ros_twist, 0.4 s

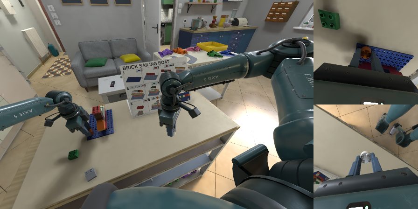R 347 -201 130, -8 -7 -99, -68 73 0, 29. L 557 146 44, -1 -12 -99, 100 -5 -1, 29. Base. Head -23 40. Camera 107 -33 507, 70 -30 -64, -39 -92 0

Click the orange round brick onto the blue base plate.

right_twist: {linear: {x: 0.000, y: 0.000, z: 0.000}, angular: {x: 0.00, y: 0.00, z: 0.00}}
right_gripper: {position: 0.000}
left_twist: {linear: {x: 0.000, y: 0.000, z: -0.024}, angular: {x: 0.00, y: 0.00, z: 0.00}}
left_gripper: {position: 0.000}
cmd_vel: {linear: {x: 0.000, y: 0.000}, angular: {z: 0.000}}
head: {pan: 0.00, tilt: 0.00}
